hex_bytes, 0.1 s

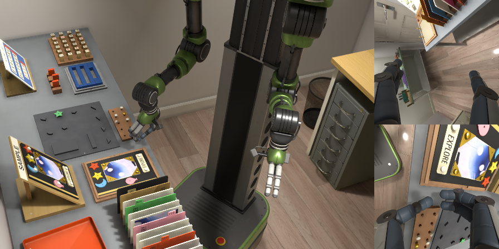R -87 1387 1400, -30 93 -21, -67 -36 -64, 12, tips 0 -15 130, 12 14 130, -12 14 130. L 352 1194 998, -16 65 -74, 13 76 64, 126, tips 0 75 145, 12 -74 147, -12 -74 147. Base. Camera 1434, 5 68 73, 100 -8 0

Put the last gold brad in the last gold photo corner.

7907F17FE8597B09B4E7D800800800800800800800800800800800800800800800000800800800800800800800800800800800800
